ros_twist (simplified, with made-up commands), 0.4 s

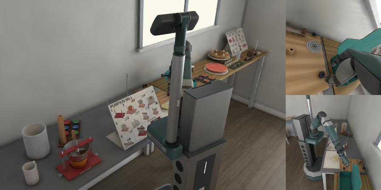R 585 -304 85, -1 0 -100, 85 -52 -1, 24, tips 15 20 124, 15 74 125, 6 44 74. Base. Camera -878 866 1039, 74 -47 -48, -53 -85 2

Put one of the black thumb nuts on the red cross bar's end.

twist: {linear: {x: 0.001, y: 0.000, z: -0.054}, angular: {x: 0.00, y: 0.00, z: 0.00}}
gripper: {position: 0.024}
thumb: {thumb_x: 0.000, thumb_y: 0.000, thumb_z: 0.000}
index: {index_x: 0.000, index_y: 0.000, index_z: 0.000}
middle: {middle_x: 0.000, middle_y: 0.000, middle_z: 0.000}
cmd_vel: {linear: {x: 0.000, y: 0.000}, angular: {z: 0.000}}
